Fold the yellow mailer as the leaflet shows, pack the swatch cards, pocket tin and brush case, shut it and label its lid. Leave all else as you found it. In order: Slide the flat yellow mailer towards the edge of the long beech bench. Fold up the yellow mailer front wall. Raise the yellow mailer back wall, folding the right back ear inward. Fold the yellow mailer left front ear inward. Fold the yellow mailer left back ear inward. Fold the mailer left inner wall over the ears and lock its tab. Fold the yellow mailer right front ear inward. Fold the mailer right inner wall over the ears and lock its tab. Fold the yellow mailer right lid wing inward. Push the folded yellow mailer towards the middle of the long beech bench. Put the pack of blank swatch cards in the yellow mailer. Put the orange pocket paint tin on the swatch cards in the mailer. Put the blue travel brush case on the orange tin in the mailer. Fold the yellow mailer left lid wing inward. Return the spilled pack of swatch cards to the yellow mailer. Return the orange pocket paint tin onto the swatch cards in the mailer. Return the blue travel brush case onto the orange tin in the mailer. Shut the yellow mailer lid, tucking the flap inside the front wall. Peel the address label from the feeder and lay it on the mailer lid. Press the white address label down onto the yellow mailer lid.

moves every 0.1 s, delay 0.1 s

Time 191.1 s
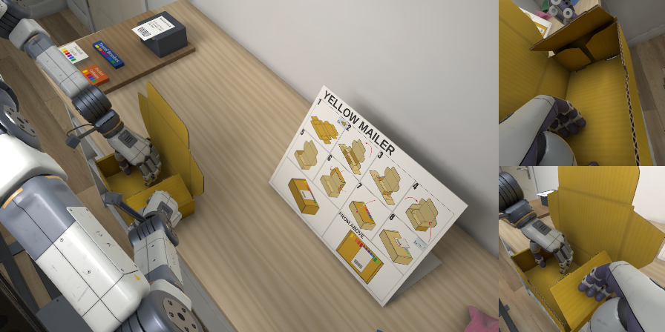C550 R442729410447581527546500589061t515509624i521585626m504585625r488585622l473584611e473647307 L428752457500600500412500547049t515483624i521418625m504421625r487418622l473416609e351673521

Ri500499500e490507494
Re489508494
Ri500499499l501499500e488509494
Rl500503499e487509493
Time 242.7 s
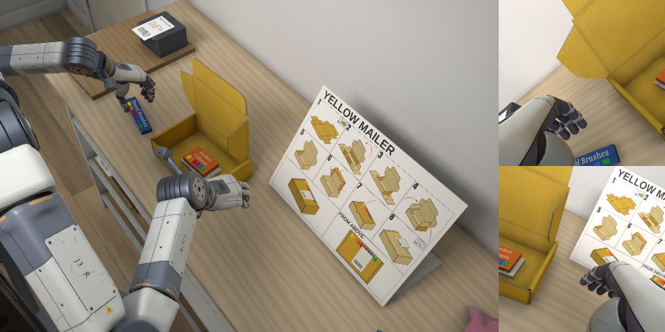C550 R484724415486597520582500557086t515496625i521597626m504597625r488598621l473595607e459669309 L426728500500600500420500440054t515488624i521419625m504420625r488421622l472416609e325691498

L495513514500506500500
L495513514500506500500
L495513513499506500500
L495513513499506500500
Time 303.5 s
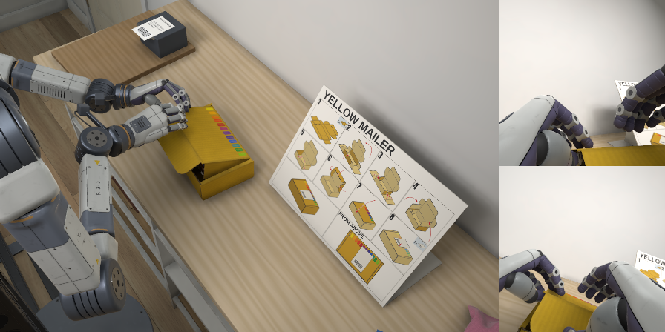C550 R450719471530577556575444537052t517515625i521583625m504583625r487583622l472585609e432704353 L458723488579545459439564453000t499461622i521455622m505447625r486439623l473450609e329691499

R515511510e507499508 L499501500i499504498
R517510511e508499509 L499504500
R517509511e508499509 L499506500
R517508510t498501500e508499509 L500506499i499507497
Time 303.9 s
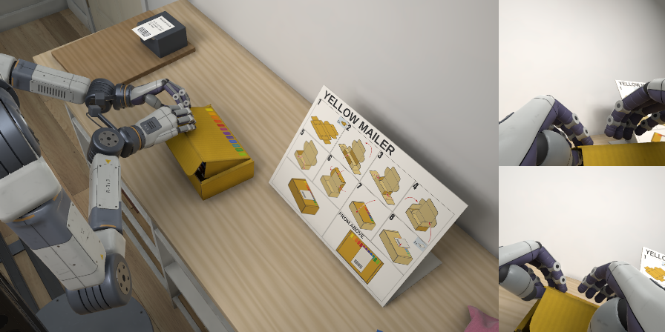C550 R455723475529577556575445537065t513503624i521583625m504583625r487583622l472585609e434704355 L458724488579545459439564453000t499460622i521453622m505446626r485439623l473450609e329691499

R511505506t499505500e505499506 L500505498
R506502503t500508500
Rt501510500
Rt502511500
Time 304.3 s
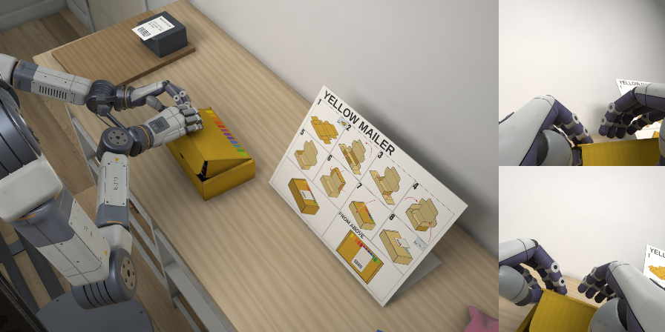C550 R458725477529578556575445537065t512503624i521583625m504583625r487583622l472585609e436703358 L458725488579545459439564453000t500460622i521452623m505446626r485440623l473450609e330691499

Rt503511500 Lt517465483i499509495m500515491
Rt503512500
Rt504512500
Rt504512500 L498504499m502518489
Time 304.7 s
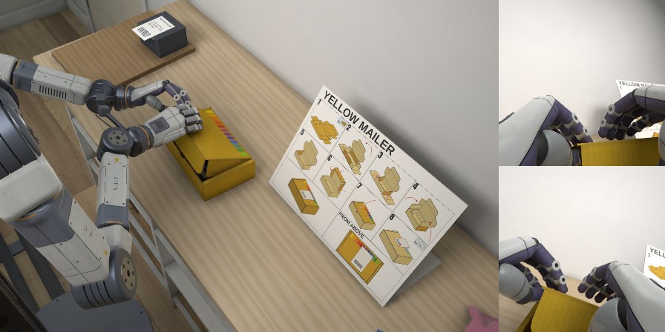C550 R458725477529578556575445537061t513507624i521583625m504583625r487583622l472585609e436703358 L458724488580544459440564453000t499460622i520452623m503445626r485440623l473450609e330691499

R502499501t503511500
Rt503511500
hold
Lm500517490
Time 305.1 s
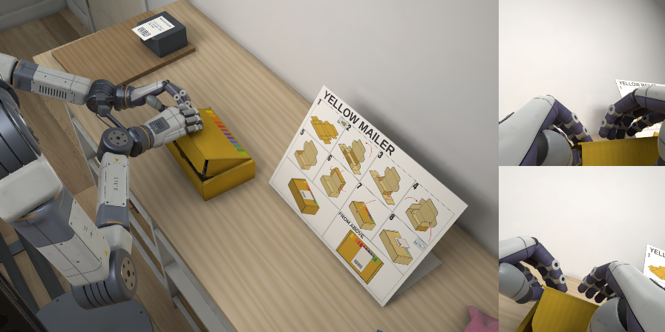C550 R458726477529578556575445537057t515511624i521583625m504583625r487583622l472585609e436703358 L458725488579545459439564453000t500460622i521451623m505445625r485440623l473450609e330691499

hold
Lt517466483m500516491
R503498502 Lm498513493
R505498503 L498505498m499514492
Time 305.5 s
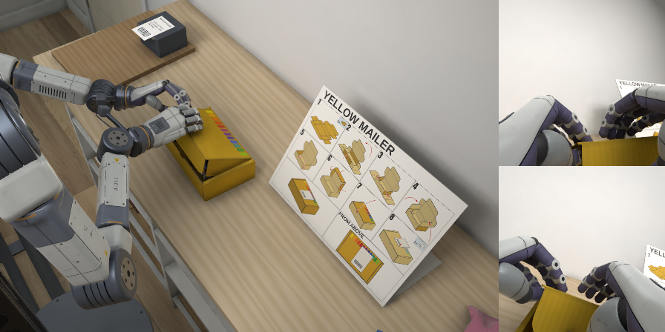C550 R458726477529578556575445537056t515512624i521583625m504583625r487583622l472585609e436703358 L458724488579545459439564453000t500460622i521451623m505445625r485440623l473450609e330691499

R507499504 Lm502518489
R507499505 L498507499
R507498505t501507499 Lt517467484i499511495m500517491
R507498504 L498507498m501518490
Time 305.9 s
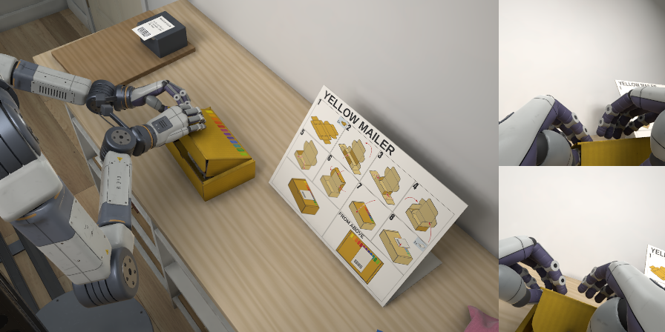C550 R460726478529578556575445537056t515512624i521583625m504583625r487583622l472585609e437703358 L458725488580544459440564453000t500459622i521451623m504445625r485439623l473450609e330691499

hold
R504498502
Lm499516491r501508497
hold
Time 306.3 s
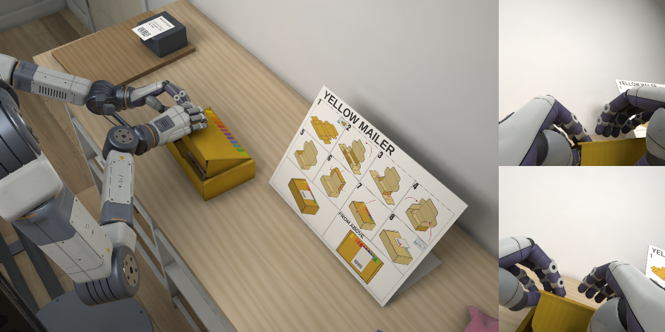C550 R461726479529578556575445537057t515511624i521583625m504583625r487583622l472585609e437703359 L458725488580544459440564453000t501459622i520451623m506445625r485439623l473450609e330691499

Lm498514493
R500499500501501500500t501509500 L498507498500500501500m496509495
R496503497501503500500 L497508498502500500500m497512494r502508497
R495506496500503501500 L496509498503500499500m501518490r502507497
